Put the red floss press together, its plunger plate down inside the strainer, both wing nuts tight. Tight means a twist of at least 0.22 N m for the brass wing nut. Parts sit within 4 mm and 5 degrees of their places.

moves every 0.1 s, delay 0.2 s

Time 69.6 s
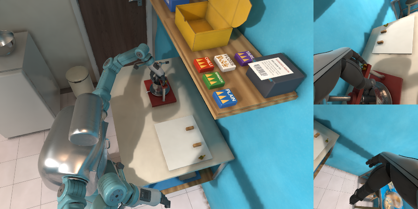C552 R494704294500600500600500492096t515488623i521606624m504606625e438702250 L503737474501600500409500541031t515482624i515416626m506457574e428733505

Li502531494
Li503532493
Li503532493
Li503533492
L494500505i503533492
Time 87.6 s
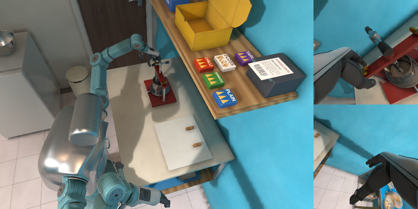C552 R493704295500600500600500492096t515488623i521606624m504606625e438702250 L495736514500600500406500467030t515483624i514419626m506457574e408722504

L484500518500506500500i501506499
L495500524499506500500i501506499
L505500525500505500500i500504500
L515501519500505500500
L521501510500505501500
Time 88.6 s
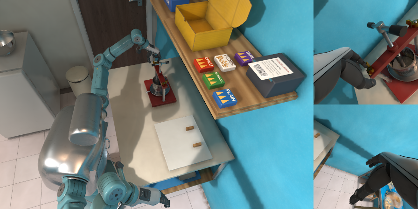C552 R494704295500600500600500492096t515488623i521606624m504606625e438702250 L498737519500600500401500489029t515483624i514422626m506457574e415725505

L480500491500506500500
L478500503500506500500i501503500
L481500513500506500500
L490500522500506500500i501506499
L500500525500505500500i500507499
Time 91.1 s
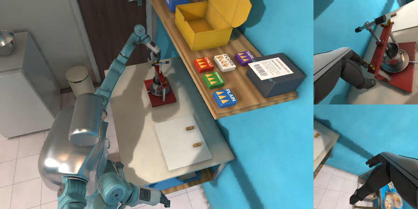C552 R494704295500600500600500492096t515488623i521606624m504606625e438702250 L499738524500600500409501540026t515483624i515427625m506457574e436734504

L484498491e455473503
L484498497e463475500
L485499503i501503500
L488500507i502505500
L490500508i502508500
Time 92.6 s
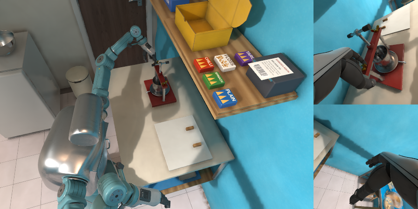C552 R494704294500600500600500492096t515488623i521606624m504606625e438702250 L490737522501600499411501546032t516483624i516416626m506457574e418725505

Li502529495
Li502529495
Li503530494
Li503530494
Li503530493
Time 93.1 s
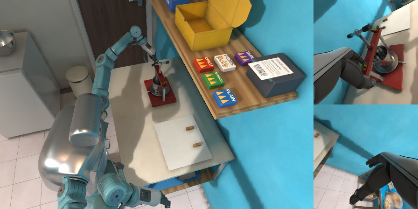C552 R494704294500600500600500492096t515488623i521606624m504606625e438702250 L491737522501600499411501546031t515483624i515419625m506457574e418725505

Li503531493
L492500506
L491499507i503532492
L491499507
L492500508i503533492
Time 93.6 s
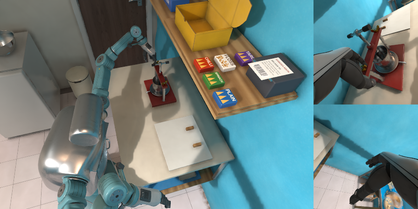C552 R494704294500600500600500492096t515488623i521606624m504606625e438702250 L491737522501600499411501546030t515483624i515420626m506457574e418725505

hold
Li503534491
Li503535491
hold
Li504535490
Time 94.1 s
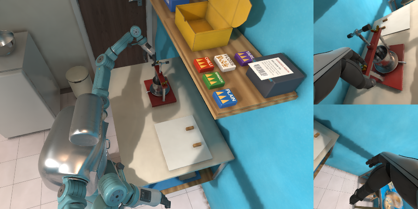C552 R494704294500600500600500492096t515488623i521606624m504606625e438702250 L491738522501600499411501547030t515483624i515420625m506457574e418725505

Li504535490
hold
hold
hold
hold
L496499504t500504500i504532491
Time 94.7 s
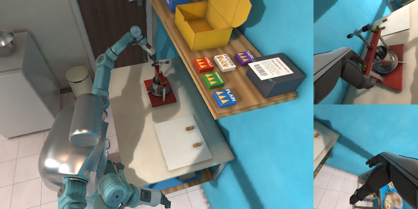C552 R494704294500600500600500492096t515488623i521606624m504606625e438702250 L491738522501600499412501547030t515483624i514421625m506457574e418725505

L501498500t500509500i503527494
L504496498t499514500i502518497
L504492497t500517500i501507501
L502485499t500514500i500498503e511500499
L500481501i500491503e507488498
L493483499i500483501e498489498
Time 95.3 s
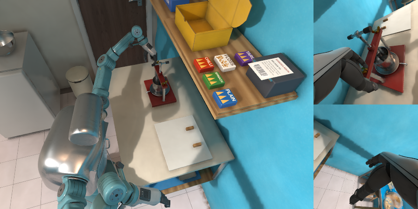C552 R493704295500600500600500493096t515488623i521606624m504606625e438702250 L492735520500600500411500546042t515500625i515430626m506457574e422726505

L483487495i500479499e488496500
L474489492i500482498e477496500
L466489491e467492498
L461489489e463493496
L459490488e462496494
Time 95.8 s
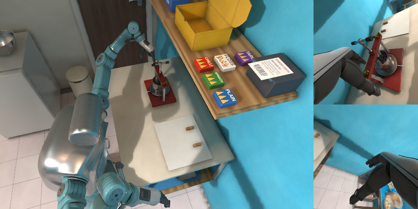C552 R493704295500600500600500492096t515488623i521606624m504606625e438702250 L485728518501600500411500545060t515505625i515404626m506457574e414721504

L462492489
L470495492
L480497495
L490499497
hold
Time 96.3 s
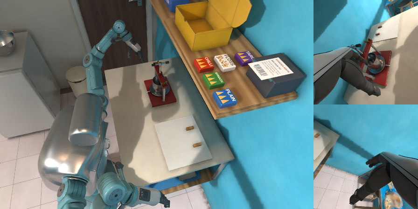C552 R493704295500600500600500492096t515488623i521606624m504606625e438702250 L466723513501600500411501545061t515505625i515402626m506457574e398721501

hold
hold
hold
hold
hold
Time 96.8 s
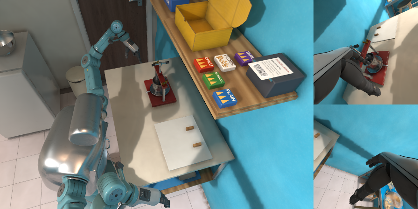C552 R493704295500600500600500492096t515488623i521606624m504606625e438702250 L464723513500600500411501545061t515505625i515402626m506457574e397721501

hold
hold
hold
hold
hold
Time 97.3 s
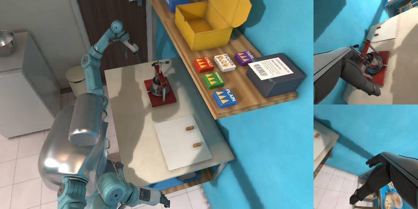C552 R493704295500600500600500492096t515488623i521606624m504606625e438702250 L464723513500600500411500545061t515505625i515402626m506457574e397721501

done
